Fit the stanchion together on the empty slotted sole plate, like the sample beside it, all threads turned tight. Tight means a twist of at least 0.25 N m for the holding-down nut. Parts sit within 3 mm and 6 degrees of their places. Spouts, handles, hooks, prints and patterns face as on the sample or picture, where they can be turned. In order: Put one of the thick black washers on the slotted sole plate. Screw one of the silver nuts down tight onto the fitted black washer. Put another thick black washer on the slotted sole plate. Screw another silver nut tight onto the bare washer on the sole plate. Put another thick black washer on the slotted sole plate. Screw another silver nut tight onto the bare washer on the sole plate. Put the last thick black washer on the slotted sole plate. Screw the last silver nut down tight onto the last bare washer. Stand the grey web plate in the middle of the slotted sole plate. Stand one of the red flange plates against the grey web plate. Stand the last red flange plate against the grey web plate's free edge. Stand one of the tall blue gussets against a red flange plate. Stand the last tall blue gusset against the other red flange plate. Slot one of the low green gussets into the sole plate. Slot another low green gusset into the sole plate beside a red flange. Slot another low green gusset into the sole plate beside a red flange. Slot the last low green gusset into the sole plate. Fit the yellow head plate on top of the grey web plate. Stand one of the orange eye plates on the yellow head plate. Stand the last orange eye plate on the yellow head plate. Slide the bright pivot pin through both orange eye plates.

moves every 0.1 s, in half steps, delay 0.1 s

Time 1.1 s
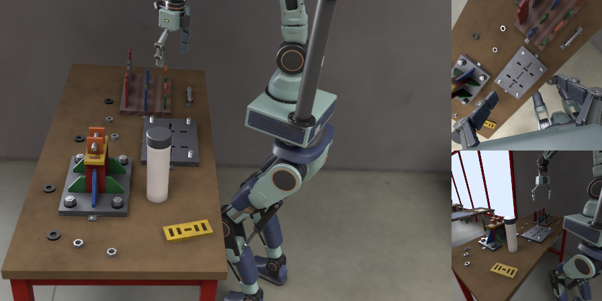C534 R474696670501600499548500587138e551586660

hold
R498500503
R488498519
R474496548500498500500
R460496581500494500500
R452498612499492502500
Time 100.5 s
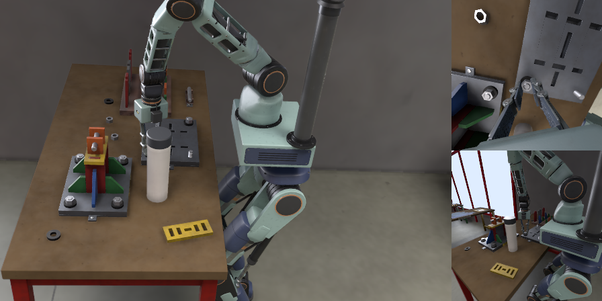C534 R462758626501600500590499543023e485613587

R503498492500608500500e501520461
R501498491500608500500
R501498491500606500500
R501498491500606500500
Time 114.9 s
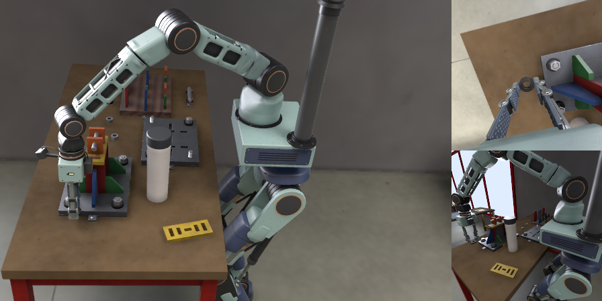C534 R420750537499600499481501598037e482628569

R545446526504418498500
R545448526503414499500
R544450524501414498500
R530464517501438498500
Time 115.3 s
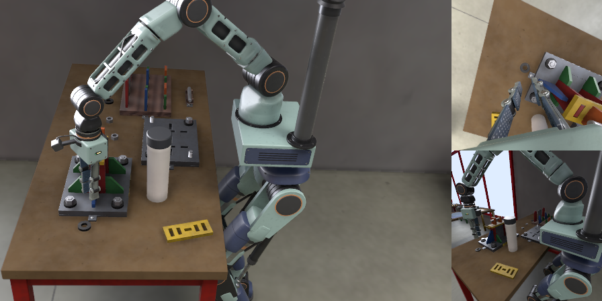C534 R430738543499600500427500569028e487614579

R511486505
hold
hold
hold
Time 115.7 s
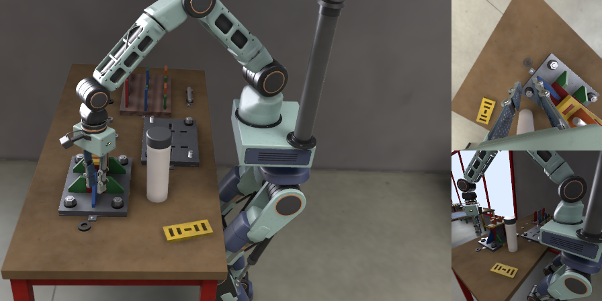C534 R433735544500600500416500554028e490610583

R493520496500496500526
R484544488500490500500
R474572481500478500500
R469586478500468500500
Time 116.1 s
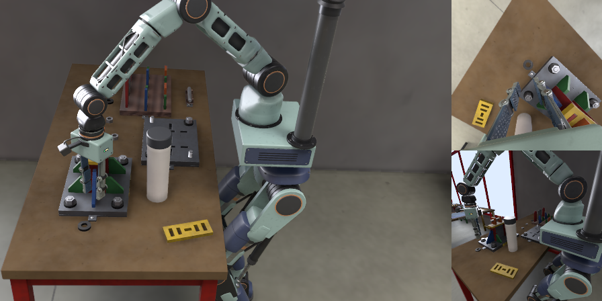C534 R431741542500600500413500549041e487613582

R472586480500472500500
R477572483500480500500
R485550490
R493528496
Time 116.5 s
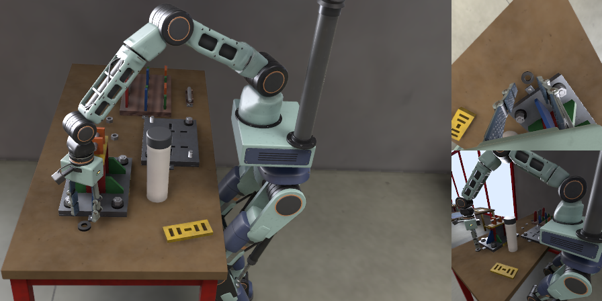C534 R425758538501600500405501532054e477628578

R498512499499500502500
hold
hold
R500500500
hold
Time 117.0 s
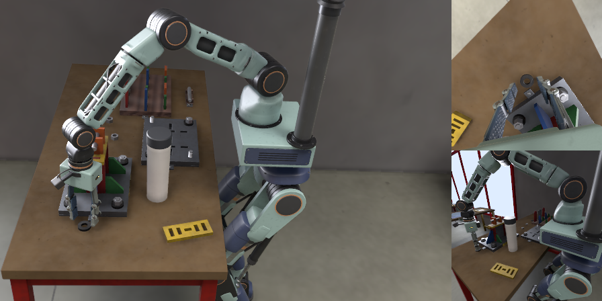C534 R425761538500600500405500532054e476630577

hold
R500510500
R497518501
R497526501
R500526500
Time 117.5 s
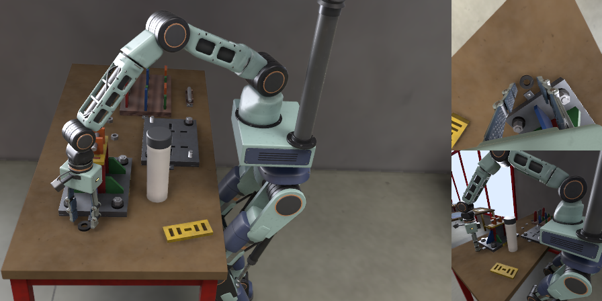C534 R424763538500600500405500532054e475632577

R501518498
R500510500
hold
R500500500
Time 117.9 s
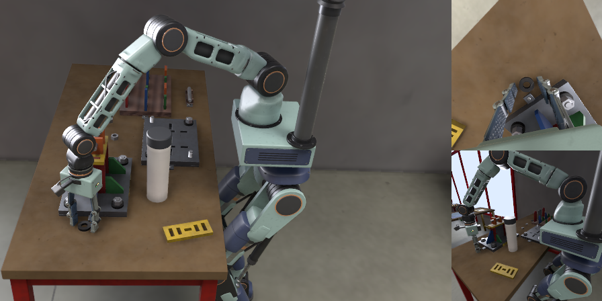C534 R424767538500600500405500532054e474635576

R500500500502500501474
hold
hold
hold
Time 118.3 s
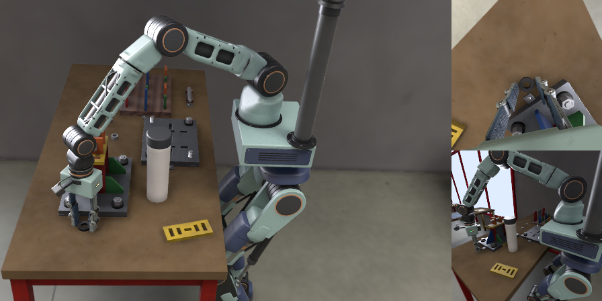C534 R424767538500600501405500532038e474635575

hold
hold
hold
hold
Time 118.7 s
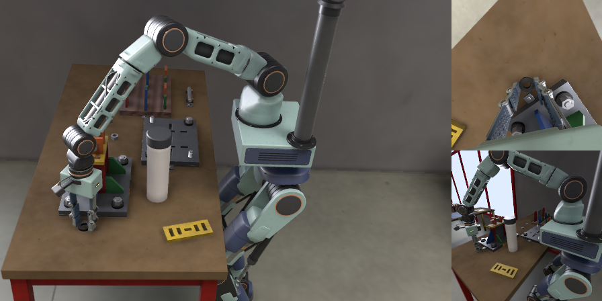C534 R424767538500600501405500532036e474634575

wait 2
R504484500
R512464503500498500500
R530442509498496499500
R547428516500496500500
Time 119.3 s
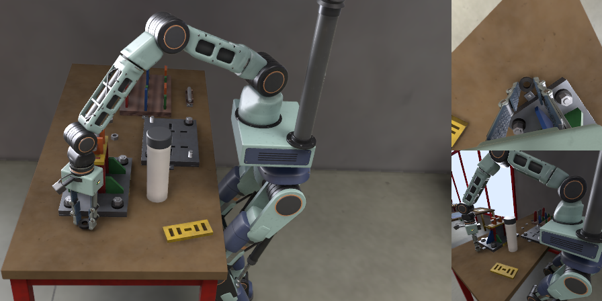C534 R426763538500600500405500532036e476631576

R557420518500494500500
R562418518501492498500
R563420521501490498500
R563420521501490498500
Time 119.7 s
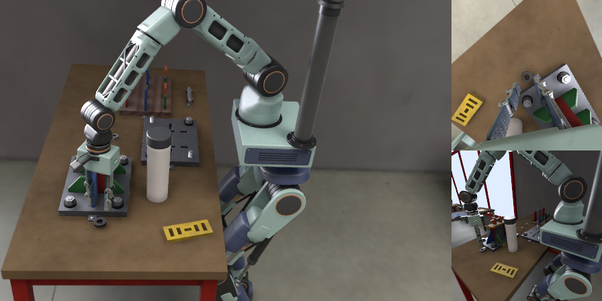C534 R437747542499600500404499527034e486614582

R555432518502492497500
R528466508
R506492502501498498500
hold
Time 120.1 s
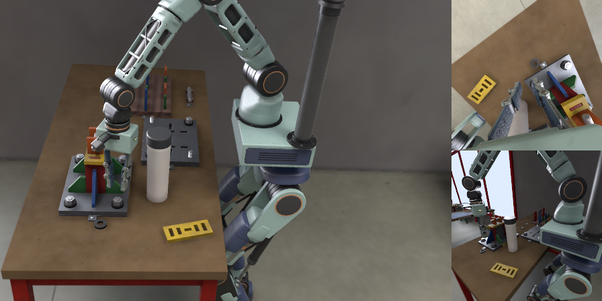C534 R447733545499600500402499522028e496603588

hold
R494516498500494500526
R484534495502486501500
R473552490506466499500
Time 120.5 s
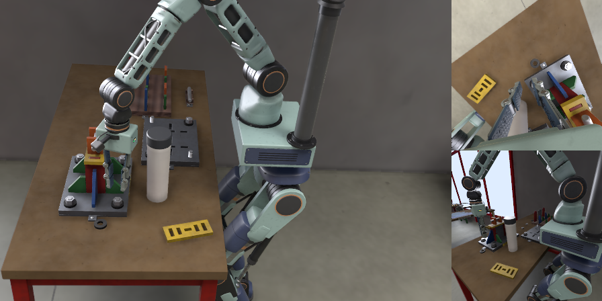C534 R447734545499600500402499519028e495604587

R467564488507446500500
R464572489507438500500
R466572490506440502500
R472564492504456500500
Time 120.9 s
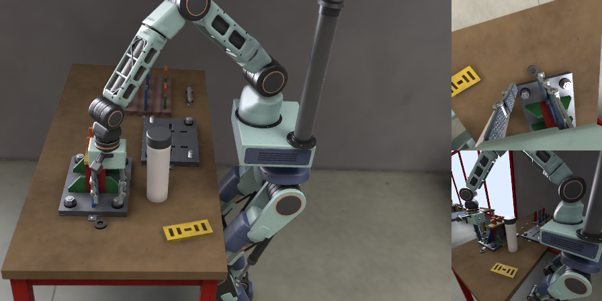C534 R440748543499600504401500485054e485615583

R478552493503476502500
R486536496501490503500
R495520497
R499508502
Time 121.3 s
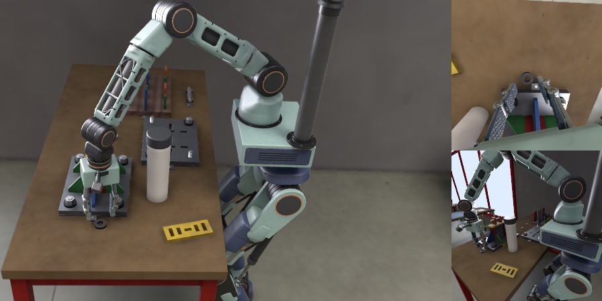C534 R436759542498600507407500463054e478624580

R500502500
hold
hold
hold
R498512499493500496500
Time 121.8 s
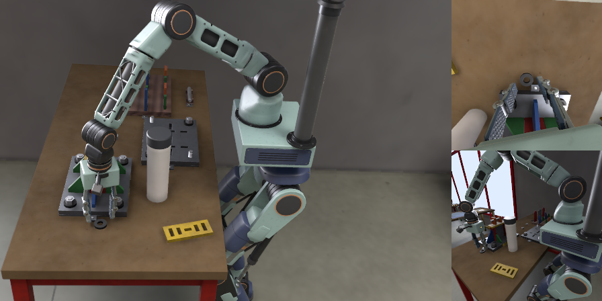C534 R436760542497600506407500463054e478625579

R499522497487500494500
R498528499490500496500
R500526500
R500518500
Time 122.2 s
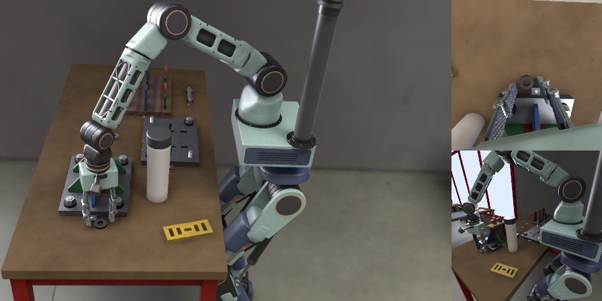C534 R435764541500600501407500463054e475627582

R500508500
hold
hold
R500500500500500500473
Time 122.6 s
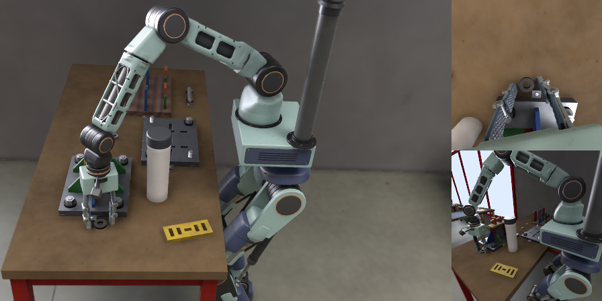C534 R435767541500600500407500463054e474629582

hold
hold
hold
hold
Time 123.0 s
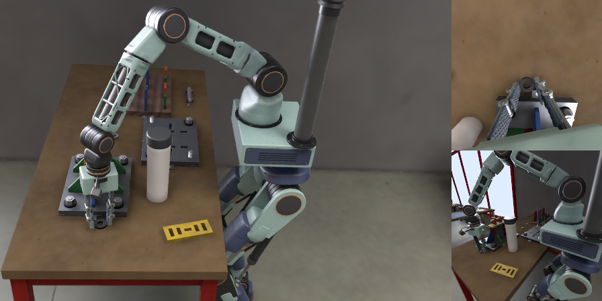C534 R435766541500600500407500463036e474629582

hold
hold
hold
R500496500
